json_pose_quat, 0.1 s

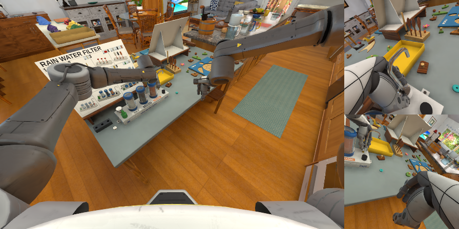R 618 -162 173, 0 0 -100, 100 0 0, 34, tips 14 26 134, 26 76 135, 7 75 135, -11 43 71. L 842 103 84, -3 -24 -97, -97 -23 9, 24, tips 15 -29 134, 26 -71 135, 7 -69 135, -12 -47 60. Base. Head 0 50. Camera 134 -1 594, 64 0 -77, 0 -100 0
{"right": {"position": [0.618, -0.162, 0.173], "rotation": [0.001, 0.709, 0.705, -0.001], "gripper": 0.034, "thumb": [0.014, 0.026, 0.134], "index": [0.026, 0.076, 0.135], "middle": [0.007, 0.075, 0.135], "ring": [-0.011, 0.043, 0.071]}, "left": {"position": [0.842, 0.103, 0.084], "rotation": [0.105, 0.781, -0.613, 0.061], "gripper": 0.024, "thumb": [0.015, -0.029, 0.134], "index": [0.026, -0.071, 0.135], "middle": [0.007, -0.069, 0.135], "ring": [-0.012, -0.047, 0.060]}, "base": [0.000, 0.000, 0.000], "head": [-0.001, 0.874]}

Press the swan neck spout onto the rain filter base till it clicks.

{"right": {"position": [0.619, -0.162, 0.173], "rotation": [0.001, 0.709, 0.706, -0.001], "thumb": [0.015, 0.025, 0.135], "ring": [-0.011, 0.043, 0.070]}, "left": {"position": [0.842, 0.104, 0.084], "rotation": [0.105, 0.781, -0.612, 0.061], "gripper": 0.010, "thumb": [0.015, -0.046, 0.129], "index": [0.024, -0.060, 0.132], "middle": [0.006, -0.064, 0.133]}}
